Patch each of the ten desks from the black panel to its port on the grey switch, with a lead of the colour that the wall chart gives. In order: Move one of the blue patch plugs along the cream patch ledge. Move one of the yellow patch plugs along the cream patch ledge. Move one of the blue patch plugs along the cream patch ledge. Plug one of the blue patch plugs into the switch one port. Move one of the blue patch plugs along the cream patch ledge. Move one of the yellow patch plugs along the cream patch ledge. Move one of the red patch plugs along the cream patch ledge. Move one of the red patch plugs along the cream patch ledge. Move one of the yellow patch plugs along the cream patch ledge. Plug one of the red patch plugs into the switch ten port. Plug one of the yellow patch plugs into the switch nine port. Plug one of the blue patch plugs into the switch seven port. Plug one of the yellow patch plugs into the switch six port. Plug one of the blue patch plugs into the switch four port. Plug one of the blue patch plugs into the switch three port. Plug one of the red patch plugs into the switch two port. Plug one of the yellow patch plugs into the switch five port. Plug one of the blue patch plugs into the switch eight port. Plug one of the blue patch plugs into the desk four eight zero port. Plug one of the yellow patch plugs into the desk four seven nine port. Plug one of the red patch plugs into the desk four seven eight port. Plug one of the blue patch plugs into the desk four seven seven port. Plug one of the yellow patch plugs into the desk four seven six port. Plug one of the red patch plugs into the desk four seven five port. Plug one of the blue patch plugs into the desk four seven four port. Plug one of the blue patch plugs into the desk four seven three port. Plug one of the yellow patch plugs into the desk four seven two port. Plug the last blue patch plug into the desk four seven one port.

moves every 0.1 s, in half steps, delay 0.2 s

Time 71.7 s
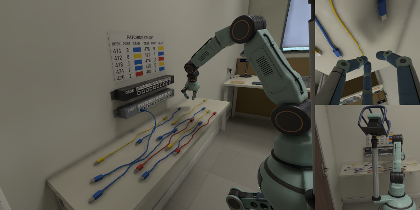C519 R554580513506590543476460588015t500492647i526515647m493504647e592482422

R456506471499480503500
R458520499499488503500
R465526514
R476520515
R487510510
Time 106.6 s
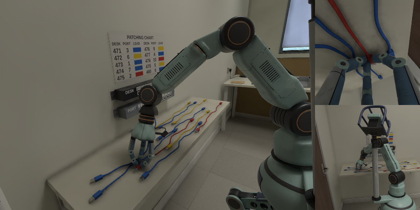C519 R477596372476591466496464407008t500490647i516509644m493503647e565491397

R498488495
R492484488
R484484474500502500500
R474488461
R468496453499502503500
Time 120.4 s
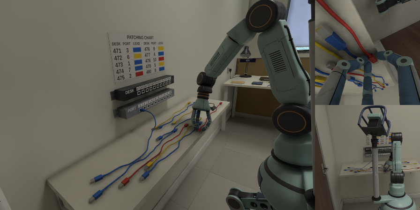C519 R547596436477591466498464407015t500492646i526515646m493505647e598476410

Ri489494499
Rt500498501i484491493
Ri483490492
Rt500500502i484490491
Ri485489491m503500500
Rt500502501i486488490m504501499
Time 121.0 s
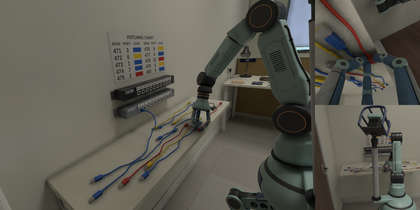C519 R547596436477591466498464407009t500491647i517511645m492504647e598476410

Rt500503500m506502499
Rt500504498m507502498
Rt500504496m508502497
hold
Rt500501499m501500499
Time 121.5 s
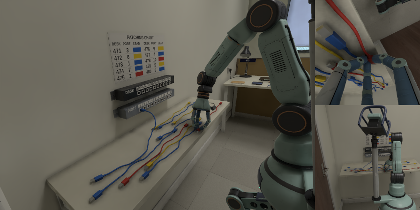C519 R547596436477591466498464407008t500492648i515511644m492504647e598476410

Rt500503499
Rt500504499m501501499
R498498501t500506498m502502499
R498492501t500507498m504502499
R500478500t500509496m505503499
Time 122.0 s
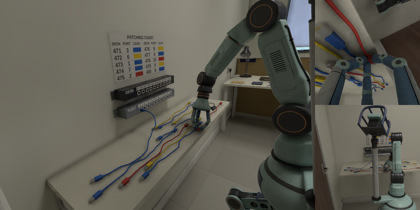C519 R547596436477591466498464407009t500490647i516510644m492503647e598476410

R501464502
R499456507501506502500
R496456515502512504500
R494462529502522504500
R491474539502530505500
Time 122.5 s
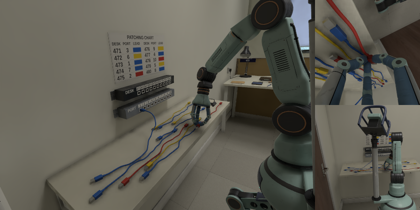C519 R546589437476591466497465406008t500491648i516510644m492504647e601474406

R489480544505536506500
R491480544504536505500
R491480544506536504500
R489480544507536506500
R491480544507536506500
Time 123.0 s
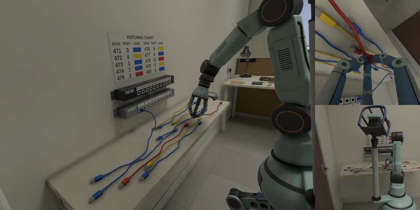C519 R544581448463590479470467411008t500491648i516510644m492504647e605472402

R491480544506538504500
R490480542508536503500
R490480542508536503500
R488480541508536503500
R488480541507536501500
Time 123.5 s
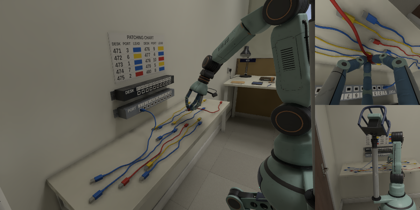C519 R541576459456590497445470422008t500491648i516510644m492504647e607472400

R489480543507536501500
R490480540507536501500
R490480540509536500500
R488480541509536500500
R488482541507536501500
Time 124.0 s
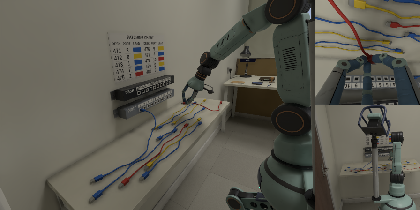C519 R538570471457589518422473443008t500491648i516510644m492504647e608471398

R488480541508538499500
R487480539508538499500
R485480540508536499500
R485486540506534499500
R482494537505528498500
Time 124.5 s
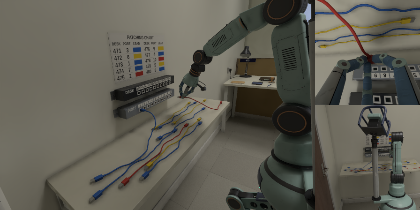C519 R534564484468586539406477474008t500491648i516510644m492504647e605472401

R475508533504518498500
R472520530502510499500
R477522521
R482520513
R490510507
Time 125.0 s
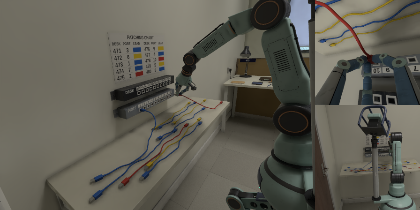C519 R529565493477586546403479491008t500491648i516510644m492504647e599475407

hold
R502500499501502502500
hold
hold
R495500502503502501500
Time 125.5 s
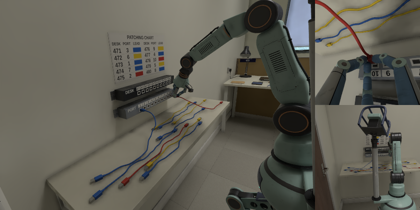C519 R526568495477585547403479492008t500491648i516510644m492504647e596477410

R492500506504504500500
R491500509504504500500
R491500509
R492500506
R493500503
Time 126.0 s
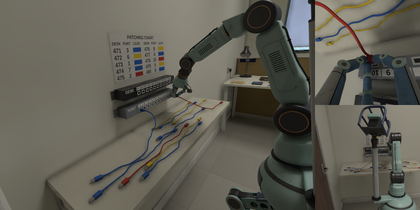C519 R525568496478584550403478494008t500491648i516510644m492504647e595477410

R495500502
R493500503
R491500504t500502498m501500500
R491500504t500503497m502500500
R491500504t500506496m502502501
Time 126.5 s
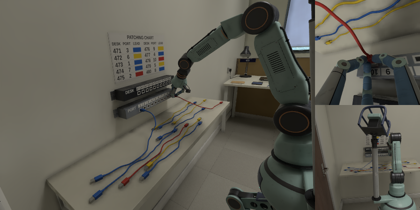C519 R523568497478584550403478494008t500491648i516510644m492504646e594478412

R494500505t500511494m503504500
R494502505t500515493m503507500
Rt500518492m504509500
R500502500
R501502497
